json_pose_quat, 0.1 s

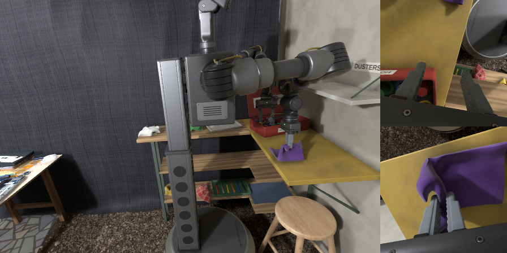R 421 -29 81, 0 -12 -99, 1 99 -12, 10. L 386 203 135, 0 -13 -99, -100 -2 1, 54. Base. Camera -5 -902 548, -5 93 -36, 100 2 -8
{"right": {"position": [0.421, -0.029, 0.081], "rotation": [0.002, -0.005, -0.998, 0.062], "gripper": 0.010}, "left": {"position": [0.386, 0.203, 0.135], "rotation": [0.050, 0.713, -0.698, 0.045], "gripper": 0.054}, "base": [0.000, 0.000, 0.000]}

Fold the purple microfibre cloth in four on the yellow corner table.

{"right": {"position": [0.422, -0.012, 0.076], "rotation": [-0.001, -0.006, -0.997, 0.075], "gripper": 0.005}, "left": {"gripper": 0.055}}
